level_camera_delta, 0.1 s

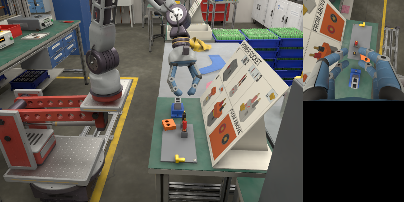R 104 372 732, 6 86 -50, -100 1 -10, 24, tips 18 -20 147, 18 20 147, -18 20 147, -18 -20 147. Camera 517, -1 49 87, 100 2 0

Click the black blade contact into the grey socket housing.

R499521500500500500501i500500500m500500500r500500500
